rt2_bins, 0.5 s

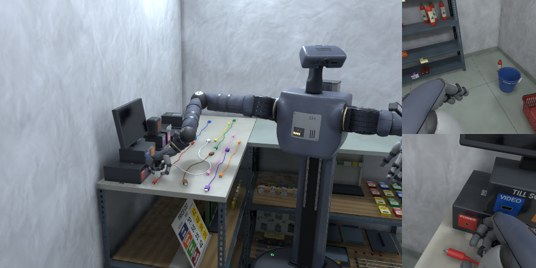R 546 -488 26, 47 16 -87, 32 -95 0, 13, tips 18 27 107, 17 67 107, 7 44 74, -10 40 66, -21 39 59. L 400 361 199, 17 -47 -86, -94 -34 0, 96, tips 15 12 123, 21 -106 124, 4 -106 125, -13 -107 122, -28 -104 102. Base. Camera 1603 471 636, -79 -54 -29, -57 82 0

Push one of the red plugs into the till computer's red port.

0 140 131 105 127 128 128 219 128 128 128 128 128 129 128 128 128 128 128 128 128 128 128 128 128 128 128 128 128 0 128 128 128 128 128 128 128 128 128 128 128 128 128 128 128 128 128 128
